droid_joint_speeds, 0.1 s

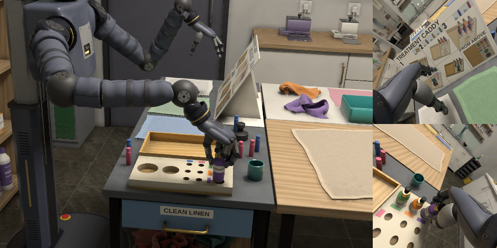R joints 64 64 -62 75 73 -55 10, 634 -472 93, 0 0 -100, 100 1 0, 24, tips 15 27 124, 24 66 125, 6 66 125, -10 43 56, -22 42 51. L joints 40 28 -2 116 32 -115 15, 531 302 200, 0 0 -100, -100 0 0, 96, tips 15 12 123, 21 -106 124, 4 -106 125, -13 -107 122, -28 -104 102. Torso joints 704. Base. Camera 656 -1675 689, -9 92 -38, 99 11 4

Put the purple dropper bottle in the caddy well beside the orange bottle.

[-0.04, 0.01, 0.00, 0.00, 0.00, 0.04, 0.00, 0.90, 0.000, 0.000, 0.000, 0.000, 0.000, 0.000, 0.000, 0.000, 0.000, 0.000, 0.000, 0.000, 0.000, 0.000, 0.000, 0.00, 0.00, 0.00, 0.01, 0.00, -0.01, 0.00, 0.00, 0.000, 0.000, 0.000, 0.000, 0.000, 0.000, 0.000, 0.000, 0.000, 0.000, 0.000, 0.000, 0.000, 0.000, 0.000, 0.000, 0.000, 0.000, 0.00]
